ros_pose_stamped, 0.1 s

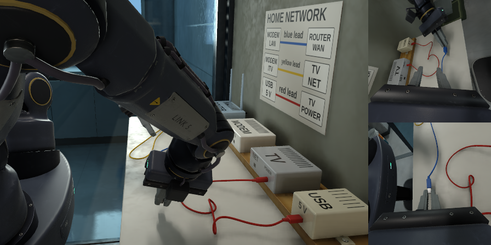R 364 -106 53, -19 56 -80, 96 -6 -27, 7. L 382 47 156, 37 -68 -63, -83 7 -56, 35. Base. Camera 275 -657 372, 22 93 -28, 97 -23 0
right_pose: {position: {x: 0.3635, y: -0.1063, z: 0.0534}, orientation: {x: -0.718, y: -0.622, z: -0.120, w: 0.289}}
right_gripper: {position: 0.0068}
left_pose: {position: {x: 0.3817, y: 0.0473, z: 0.1558}, orientation: {x: 0.532, y: -0.729, z: 0.426, w: 0.059}}
left_gripper: {position: 0.0348}
base: {forward: 0.0000, left: 0.0000, turn_left: 0.000}

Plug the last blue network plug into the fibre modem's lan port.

right_pose: {position: {x: 0.3748, y: -0.0950, z: 0.0653}, orientation: {x: -0.729, y: -0.592, z: -0.057, w: 0.339}}
right_gripper: {position: 0.0000}
left_pose: {position: {x: 0.3862, y: 0.0402, z: 0.1461}, orientation: {x: 0.532, y: -0.729, z: 0.426, w: 0.059}}
base: {forward: 0.0000, left: -0.0002, turn_left: 0.000}
